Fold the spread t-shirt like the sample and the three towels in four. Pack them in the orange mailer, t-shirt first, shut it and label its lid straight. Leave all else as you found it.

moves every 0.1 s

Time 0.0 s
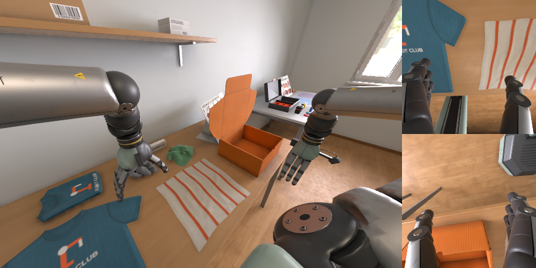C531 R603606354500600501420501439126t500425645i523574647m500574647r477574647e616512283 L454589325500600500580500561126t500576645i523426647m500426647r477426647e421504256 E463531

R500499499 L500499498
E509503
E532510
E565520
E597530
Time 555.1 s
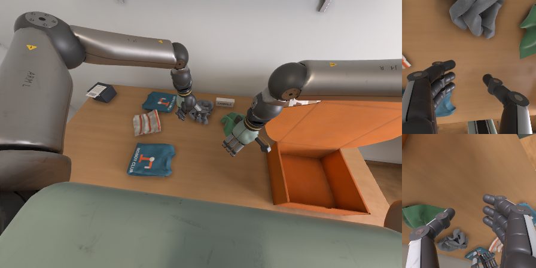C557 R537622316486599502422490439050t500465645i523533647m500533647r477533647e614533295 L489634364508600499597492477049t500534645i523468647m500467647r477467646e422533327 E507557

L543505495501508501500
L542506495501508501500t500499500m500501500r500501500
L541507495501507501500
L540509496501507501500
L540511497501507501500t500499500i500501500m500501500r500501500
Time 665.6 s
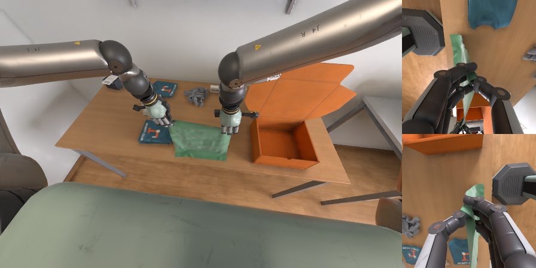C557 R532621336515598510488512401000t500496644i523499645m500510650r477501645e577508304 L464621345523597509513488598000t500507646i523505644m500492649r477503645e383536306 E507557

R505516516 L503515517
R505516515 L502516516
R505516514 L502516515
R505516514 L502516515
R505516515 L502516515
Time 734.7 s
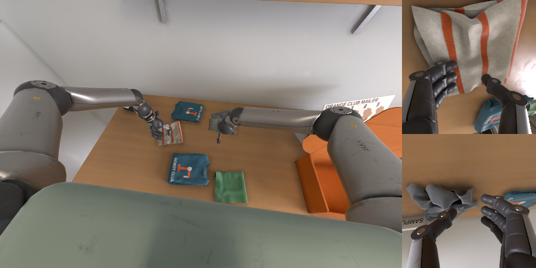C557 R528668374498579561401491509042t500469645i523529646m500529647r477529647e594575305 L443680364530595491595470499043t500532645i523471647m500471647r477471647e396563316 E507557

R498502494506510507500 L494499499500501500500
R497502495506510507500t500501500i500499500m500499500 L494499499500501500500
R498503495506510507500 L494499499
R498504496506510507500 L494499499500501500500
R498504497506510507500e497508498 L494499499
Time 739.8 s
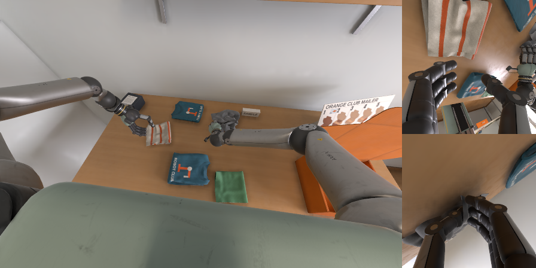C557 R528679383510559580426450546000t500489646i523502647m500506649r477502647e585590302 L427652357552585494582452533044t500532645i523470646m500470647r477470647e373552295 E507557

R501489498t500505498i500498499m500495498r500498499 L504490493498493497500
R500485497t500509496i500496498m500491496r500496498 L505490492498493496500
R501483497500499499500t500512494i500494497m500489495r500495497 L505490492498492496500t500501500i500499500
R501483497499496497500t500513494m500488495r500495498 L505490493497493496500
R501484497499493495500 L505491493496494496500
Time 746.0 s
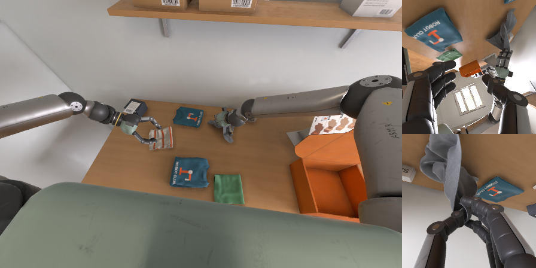C557 R530655378484577562407509465000t500493645i523495644m500508650r477495644e598553307 L447633336579562497537457583047t500533645i523469646m500468647r477468647e361553273 E507557

hold
hold
R502493499499500500500 L501499499499500499500
R504486498498500501500 L502500498
R505480497496501501500 L503501496499499499500
R506476496495501501500 L503501495498499498500
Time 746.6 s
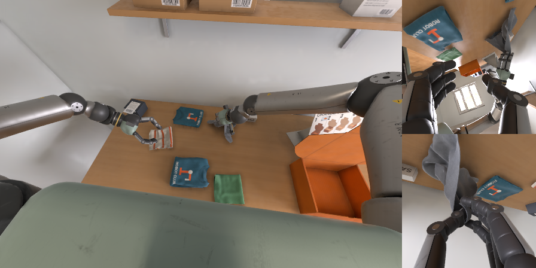C557 R531652378483578560407507465000t500493645i523495644m500508650r477495644e600550306 L447633336579561496536458583047t500533645i523469646m500468647r477468647e361554273 E507557

R506472495495502502500 L503501495497499498500
R506470495494502502500 L504501495497498498500
R507469494494502502500e504477496 L504501495498498498500
R506470493494502502500e503478496 L504501495498499497500
R505470492493502501500 L504501495497499497500
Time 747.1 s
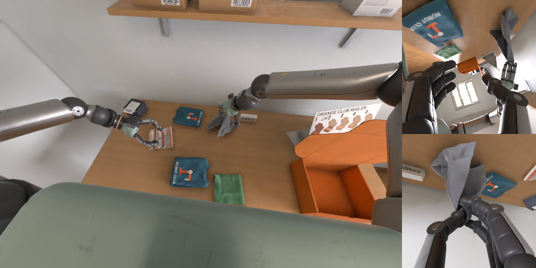C557 R534636375482583553405500468000t500493645i523495644m500508650r477495644e604538303 L449634334582557495532461586047t500533645i523469646m500468647r477468647e361554273 E507557

R505470493493502501500 L505501495497498498500
R504471493494502502500 L505502495497498498500
R503471492494501502500 L505501495498499498500
R503470491494502502500 L506501495497499497500
R502470490494504502500 L506502495496498497500
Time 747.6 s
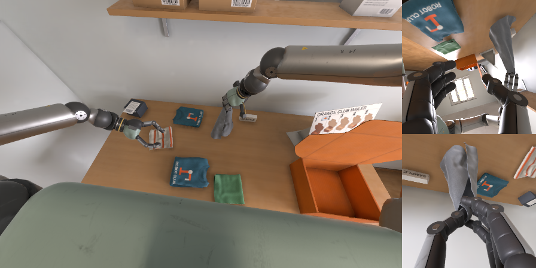C557 R535620371481588543404493471000t500493645i523495644m500508650r477495644e606530300 L451635332585553494528464589047t500533645i523469646m500468647r477468647e361555273 E507557

R501470490494504502500e498482496 L505502495496498497500
R501470489495504501500e498481495 L506501495496498497500
R500469487495504501500e500483494 L506501494496498497500
R500469485494504502500e500485494 L507501494496498497500
R500471484494504502500e500485494 L507501495496499497500
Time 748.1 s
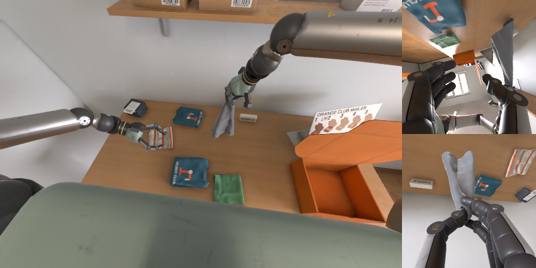C557 R535602365481592534403487480000t500493645i523495644m500508650r477495644e607520296 L454636330588547494522471593047t500533645i523469646m500468647r477468647e361557274 E507557

R499473484495504502500e500486494 L508502495496499497500
R498475483495504502500 L508502495496498497500
R498478481494504502500 L507502494496498497500
R497481480494505502500 L507502494495498496500
R496484479495506502500 L507502494495498496500
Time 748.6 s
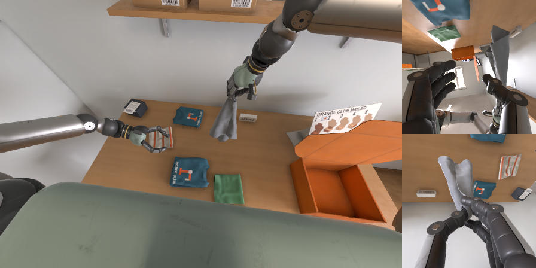C557 R534591356479594527402482489000t500493645i523495644m500509650r477495644e608514293 L458637327591541492519477595047t500533645i523469646m500468647r477468647e362559275 E507557

R495486476495507502500 L508503494494498496500
R495488474495507502500 L508503494494498496500
R494490473495507502500 L508503494494498496500
R495493475496506502500 L507503495495499497500
R495495480497505502500e501496496 L505503496496499497500
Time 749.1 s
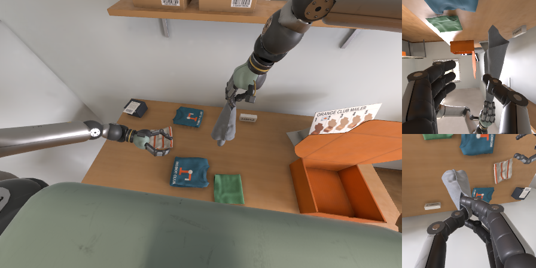C557 R530584343479595522403478504000t500494644i523495644m500509650r477495644e609511290 L461639325594533491514486598047t500533645i523469646m500468647r477468647e363561277 E507557

R497497485498503501500 L504502497497499498500e502502504
R499498491 Le502499505
R501499496499500500500
hold
R501499499
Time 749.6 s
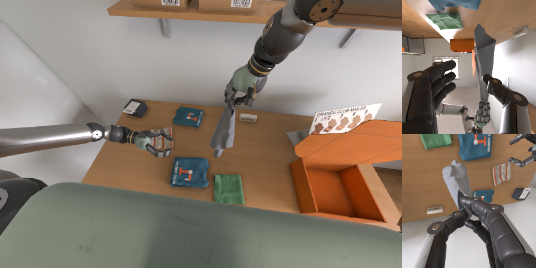C557 R529583338478596520403477508000t500494644i523495644m500509650r477495644e609510290 L463640324595531491513490599047t500533645i523469646m500468647r477468647e364562278 E507557

hold
hold
L501499498
hold
hold
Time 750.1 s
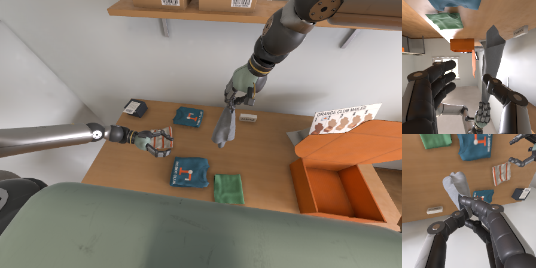C557 R529583338478596519403477508000t500494644i523495644m500509650r477495644e609510290 L463640324595531491513490599047t500533645i523469646m500468647r477468647e364562278 E507557

hold
hold
hold
hold
hold
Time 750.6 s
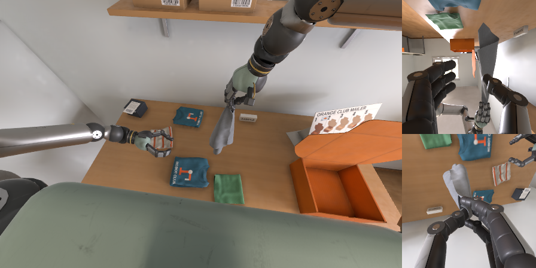C557 R529583338478596519403477508000t500494644i523495644m500509650r477495644e609510290 L463640324595531491513490599047t500533645i523469646m500468647r477468647e364562278 E507557

hold
hold
hold
hold
hold
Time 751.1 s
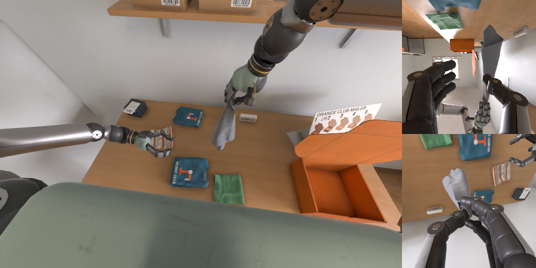C557 R529583338478596519403477508000t500495644i523495644m500509650r477495644e609510290 L463640324595531491513490599047t500533645i523469646m500468647r477468647e363562278 E507557

hold
hold
hold
hold
hold
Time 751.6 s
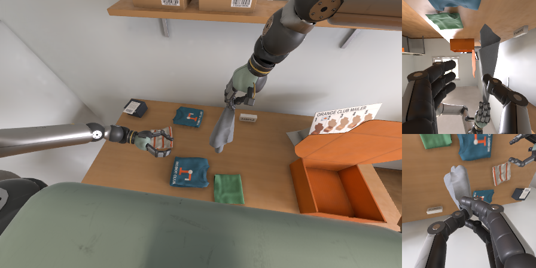C557 R529583338478596519403477508000t500495644i523495644m500509650r477495644e609510290 L463640324595531491513490599047t500533645i523469646m500468647r477468647e364562278 E507557

hold
hold
hold
hold
hold
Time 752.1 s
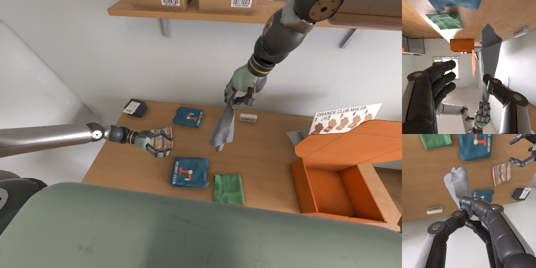C557 R529583338478596519403477508000t500495644i523495644m500509650r477495644e609510290 L463640324595531491513490599047t500533645i523469646m500468647r477468647e364562278 E507557

hold
hold
hold
hold
hold
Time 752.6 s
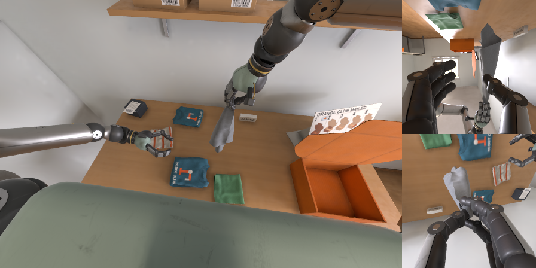C557 R529583338479596519403477508000t500495644i523495644m500509650r477495644e609510290 L463640324595531491513490599047t500533645i523469646m500468647r477468647e364562278 E507557

hold
hold
hold
hold
hold
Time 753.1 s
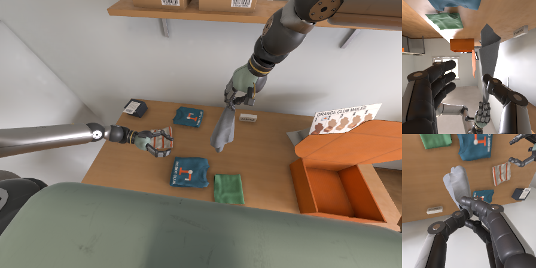C557 R529583338478596519403477508000t500495644i523495644m500509650r477495644e609510290 L463640324595531491513490599047t500533645i523469646m500468647r477468647e364562278 E507557

hold
hold
hold
hold
hold
